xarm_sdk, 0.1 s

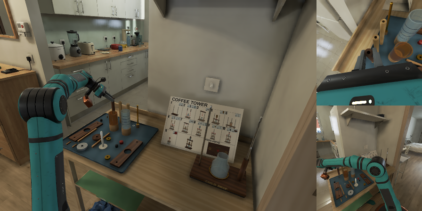R 858 -23 181, 14 -73 -67, -98 -18 0, 21. Base. Camera -217 -338 676, 90 -1 -44, 1 -100 4
arm.set_servo_cartesian([858.0, -23.5, 180.6, -179.8, -47.8, -79.7])
arm.set_gripper_position(159)
base.move(0.0, 0.0, 0.0)

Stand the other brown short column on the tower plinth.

arm.set_servo_cartesian([824.0, -42.5, 232.7, -179.8, -47.0, -79.5])
arm.set_gripper_position(88)
base.move(-0.1, 0.1, 0.0)
